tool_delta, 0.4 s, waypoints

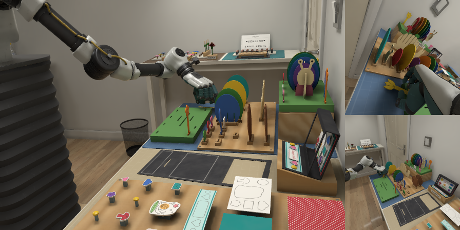R 103 365 1186, 11 99 -11, 74 -15 -66, 11, tips 17 29 106, 18 65 108, 6 43 74, -10 40 66, -22 39 60. Base. Camera 383, -3 31 95, 100 9 0

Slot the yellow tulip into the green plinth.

R500498519500500500501t500500500i500500500m500500501r499500499l500500500 B500500500
